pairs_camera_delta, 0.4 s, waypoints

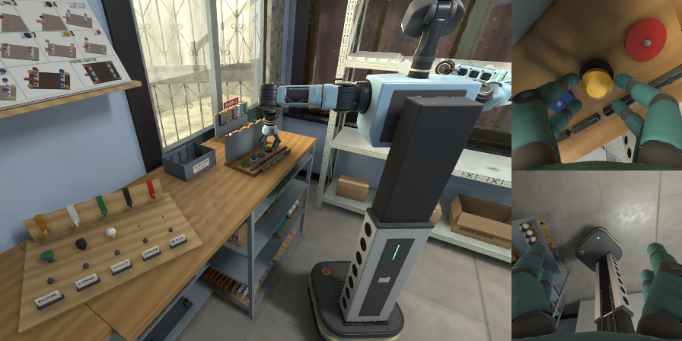R 847 -271 1234, 0 86 52, 74 35 -57, 112, tips 19 -66 131, 19 66 131, -19 66 131, -19 -66 131. L 78 -133 1412, 0 86 52, 96 -14 22, 40, tips 18 28 131, 19 -28 131, -19 -27 131, -19 27 131. Base. Camera 676, 0 -86 -52

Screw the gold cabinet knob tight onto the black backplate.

R: position x=+0 y=+0 z=+0 rotation rx=+0.3 ry=+0.0 rz=+0.0 index index_x=+0 index_y=+0 index_z=+0 middle middle_x=+0 middle_y=+0 middle_z=+0 ring ring_x=+0 ring_y=+0 ring_z=+0 | L: position x=+10 y=-5 z=+8 rotation rx=+0.0 ry=-51.3 rz=-30.5 grip=+1 thumb thumb_x=+0 thumb_y=-1 thumb_z=+0 index index_x=+0 index_y=+0 index_z=+0 middle middle_x=+0 middle_y=+0 middle_z=+0 ring ring_x=+0 ring_y=+0 ring_z=+0 | base forward=+0 left=+0 turn_left=+0.0
